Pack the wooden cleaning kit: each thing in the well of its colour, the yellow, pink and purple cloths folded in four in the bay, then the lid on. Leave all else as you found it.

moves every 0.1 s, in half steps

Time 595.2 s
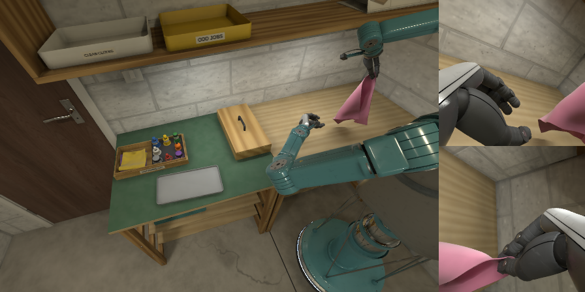C548 R659615448539588473557500582000t516542625i522551626m504546624e694555418 L614665432592531525527500404031t515476624i521430625m504430625e545632336

R497506497500510500500 L515502481501472498500
R497506497500512500500 L517502482500472500500
R498506499500512500500 L517502484500472500500
R498508501500510500500e495516505 L519504484498472499500t500499500i500501500m500501500
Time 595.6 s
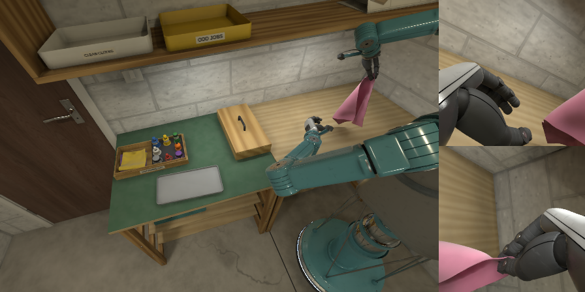C548 R658616448536588470564500577000t516542625i522551626m504546624e691556418 L617666429584531544546500411032t515477624i521430625m504430625e544632334

R496508499500510500500e495518505 L521504485500472500500t501496499
R496508499500510500500e493518504 L523504485500472500500t500499500
R498508499500510500500e489510501 L526504486500472500500t500497500
R498508499500512500500e488504497 L528502487500472500500t500494499i500503500m500501500
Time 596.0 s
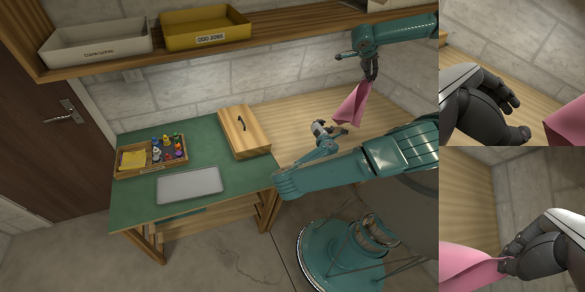C548 R658618448534588467570500572000t516542625i522551626m504546624e690560418 L622666427573531561564500423028t515474624i521431625m504431625e549637333

R499510498500512500500 L530504487500472500500t500501500i500500501m500500501
R498510499500512500500 L532504488500472500500
R496510499500510500500 L534504490500472500500m500499500
R496510499500510500500e488506497 L534504490500472500500
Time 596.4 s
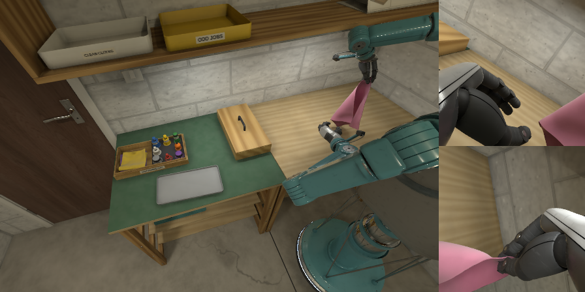C548 R657620447531588464575500566000t516542625i522551626m504546624e688562418 L628667425559531575579500438029t515475624i521431626m504431626e560647333

R498508499500510500500e487500494 L529504491500474500500
R498508501500510500500 L527504493500476500500
R498506501500508500500 L522504494500482500500
R500506500 L518502496500486500500
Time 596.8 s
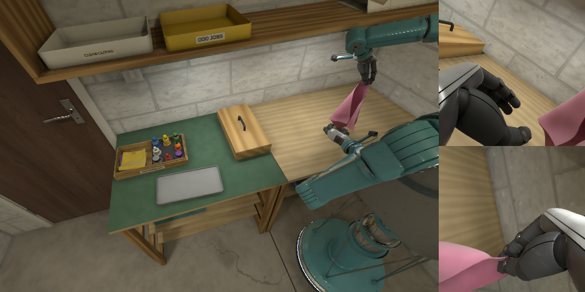C548 R656622447529588462579500561000t516542625i522551626m504546624e686563417 L633668424546531583587500451030t515476624i521431626m504430625e572654333

R500502500500502500500 L511502497500492500500
R500500500500502500500 L504502499500496500500
R498500499 L502500501
hold
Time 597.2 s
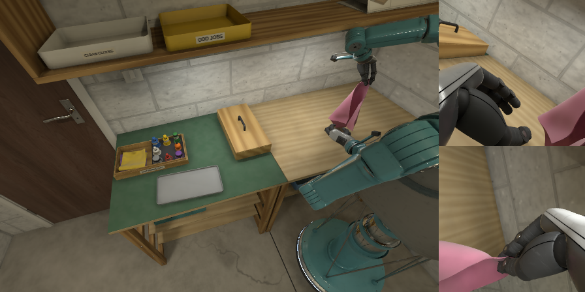C548 R656622447528588462580500560000t516542625i522551626m504546624e685563417 L634668423544531584589500454030t515476624i521431626m504430625e576655333

hold
hold
hold
hold
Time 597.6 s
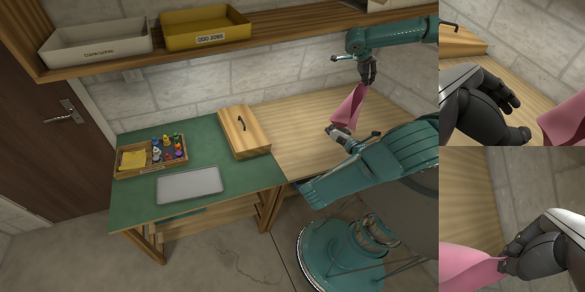C548 R656622447528588462580500560000t516542625i522551626m504546624e685563417 L634668423544531584589500454030t515476624i521431626m504430625e576655333

hold
hold
hold
hold
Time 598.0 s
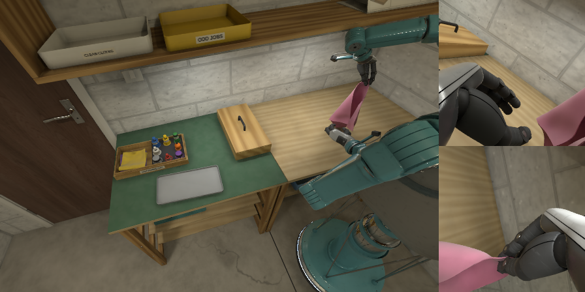C548 R656622447528588462580500560000t516542625i522551626m504546624e685563417 L634668423544531584589500454030t515476624i521431626m504430625e576655333

hold
hold
hold
hold
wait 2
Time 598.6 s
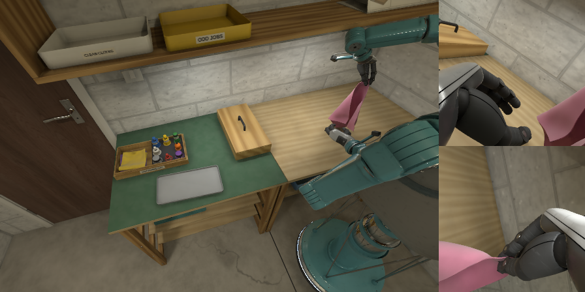C548 R656622447528588462580500560000t516542625i522551626m504546624e685563417 L634668423544531584589500454030t515476624i521431626m504430625e576655333

hold
hold
hold
hold
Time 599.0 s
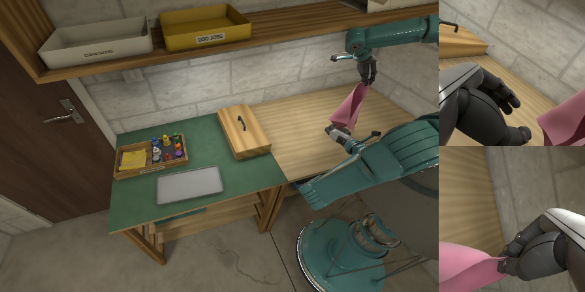C548 R656622447528588462580500560000t516542625i522551626m504546624e685563417 L634668423544531584589500454030t515476624i521431626m504430625e576655333

hold
hold
hold
L504500501501498502500t500503500i500497499m500497500
L509502505503496505500
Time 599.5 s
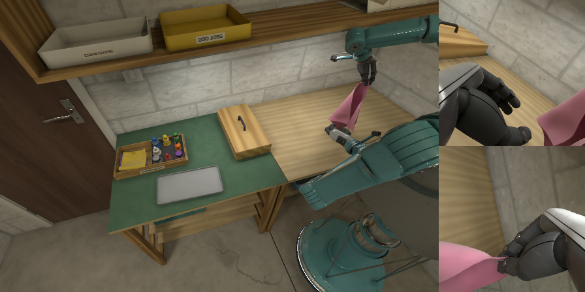C548 R656622447528588462580500560000t516542625i522551626m504546624e685563417 L634668424543531585589501454031t515476624i521430626m504430625e577655333

L516504509506496510500m500498500
L518504511507494512500
L519502513507494514500
L521502514507494514500
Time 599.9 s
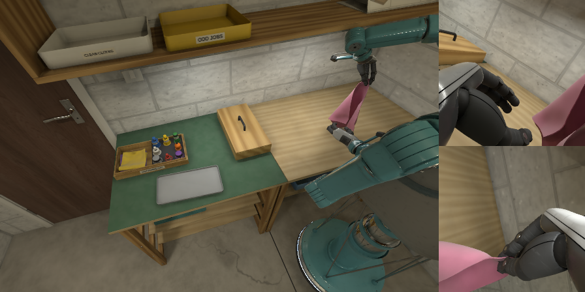C548 R656622447528588462580500560000t516542625i522551626m504546624e685563417 L638669426537530588590510458036t515478624i521428625m504428625e583657335

L522502512505494512500
L520502510506496510500
L516502509504496509500
L516500509502496509500
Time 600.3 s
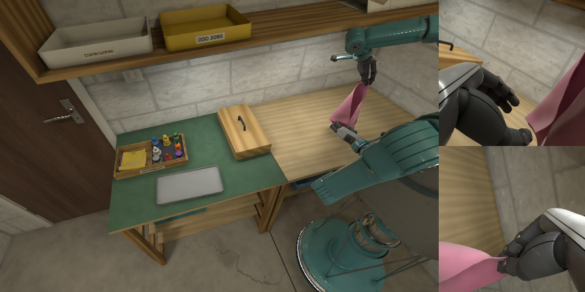C548 R656622447528588462580500560000t516542625i522551626m504546624e685563417 L642669428531530590591519462036t515478624i521428625m504428625e589658338

L516500509502498507500
L514500508504498507500
L514500508504498507500
L514500508502498507500
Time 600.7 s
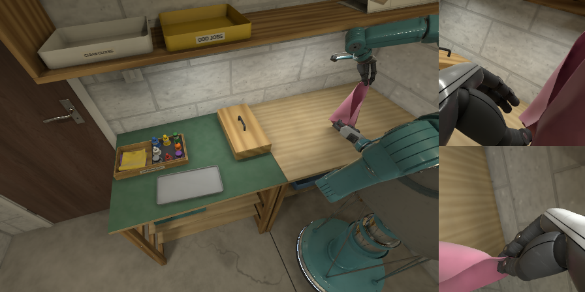C548 R656622447528588462580500560000t516542625i522551626m504546624e685563417 L645669430528529591590525464036t515478624i521428625m504428625e594658340

L511500511501498504500
L507500512
L505500512
L503500513t500499500i500501500m500501500
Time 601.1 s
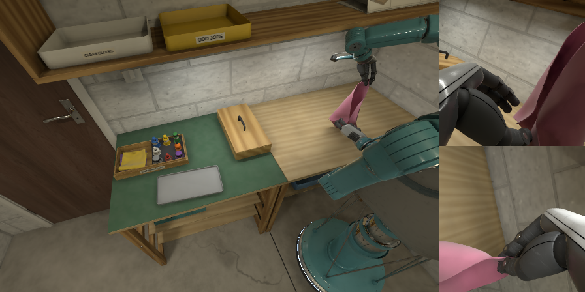C548 R656622447528588462580500560000t516542625i522551626m504546624e685563417 L647669433527529592590527465036t515478624i521428625m504428625e597657342

L501502513t501496500
L499500512t500499500
L499498512t500497500i500501500m500501500
L497498510t500502500
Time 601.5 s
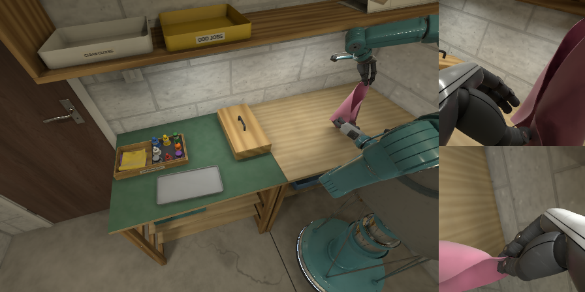C548 R656622447528588462580500560000t516542625i522551626m504546624e685563417 L647669436527529592590527465032t515476624i521429625m504429625e597657344

L497500510
L495500509
L495498509i500499500
L495498509m500499500
